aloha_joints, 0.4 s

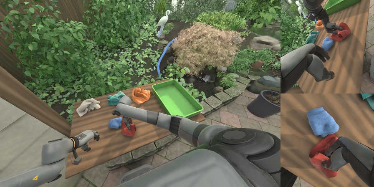R joints 31 18 -51 81 44 -95 48, 436 -43 43, -76 -6 -65, 65 5 -76, 10, tips 17 27 125, 24 54 125, 6 54 126, -13 50 121. L joints 44 88 -97 134 9 -28 61, 374 191 125, -6 6 -100, -76 64 9, 44, tips 17 -16 123, 26 -77 125, 6 -77 125, -15 -77 121. Torso joints 771. Base. Camera 125 -26 746, 64 -23 -73, -33 -94 0
[0.763, 1.533, -1.701, 2.343, 0.157, -0.496, 1.067, 0.46, 0.017, -0.016, 0.123, 0.026, -0.077, 0.125, 0.006, -0.077, 0.125, -0.015, -0.077, 0.121, 0.541, 0.309, -0.893, 1.411, 0.774, -1.657, 0.831, 0.11, 0.017, 0.027, 0.125, 0.024, 0.054, 0.125, 0.006, 0.054, 0.126, -0.013, 0.050, 0.121, 0.771, 0.000, 0.000, 0.000]

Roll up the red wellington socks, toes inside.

[0.763, 1.533, -1.700, 2.344, 0.156, -0.497, 1.068, 0.46, 0.017, -0.016, 0.123, 0.026, -0.076, 0.125, 0.006, -0.077, 0.125, -0.015, -0.077, 0.121, 0.462, 0.381, -0.926, 1.586, 0.608, -1.551, 0.899, 0.15, 0.017, 0.033, 0.123, 0.025, 0.064, 0.124, 0.006, 0.064, 0.124, -0.014, 0.064, 0.121, 0.771, 0.000, 0.000, 0.000]
